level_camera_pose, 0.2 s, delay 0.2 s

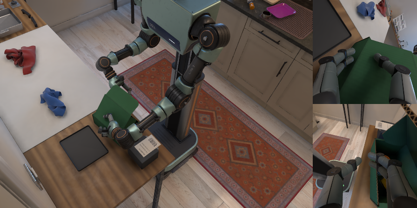R -92 1155 897, 59 58 -56, -59 -17 -79, 15, tips 0 -16 145, 12 15 146, -12 17 147. L -207 1176 757, -53 50 69, 16 -73 66, 46, tips 0 30 145, 12 -30 146, -12 -35 146. Base. Camera 1281, 4 80 60, 100 -5 0
R477789474559558444441483421015t500500500i500500500m500500500 L448794439447550569516427566046t500500500i500500500m500500500 B500500500

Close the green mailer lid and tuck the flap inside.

R474789471563558449440494420015m500498500 L448794439447550569516427566042t500498500i500502500m500503500
